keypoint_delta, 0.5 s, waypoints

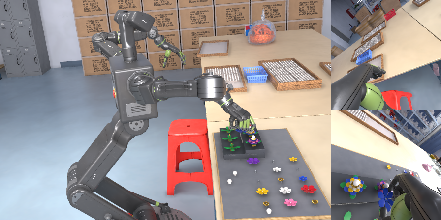R 265 712 1549, 1 100 -1, 83 -1 -55, 24, tips 16 20 106, 16 73 108, 6 43 69, -10 41 61, -22 40 55. L 0 561 2230, 0 100 0, -98 0 -21, 96, tips 15 12 123, 21 -106 124, 4 -106 125, -13 -107 122, -28 -104 102. Base. Camera 815, -3 35 94, 100 9 0

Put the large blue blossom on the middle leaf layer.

R449526559500499497495500506t500502499i500497499m500500500r500500500l500500500 L500500501 B500500500
